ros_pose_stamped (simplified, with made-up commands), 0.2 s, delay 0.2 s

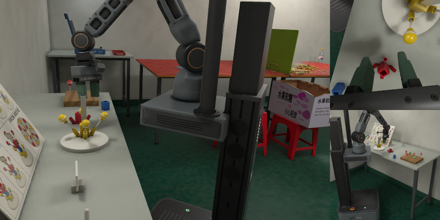R 358 258 137, -15 8 -99, 21 98 5, 44. Base. Camera -281 1031 394, 38 -88 -30, -91 -41 5
pose: {position: {x: 0.3577, y: 0.2578, z: 0.1367}, orientation: {x: -0.104, y: -0.991, z: -0.033, w: 0.080}}
gripper: {position: 0.0438}
base: {forward: 0.0000, left: 0.0000, turn_left: 0.000}

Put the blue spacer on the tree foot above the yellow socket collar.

pose: {position: {x: 0.3996, y: 0.2181, z: 0.1286}, orientation: {x: -0.300, y: -0.945, z: -0.055, w: 0.118}}
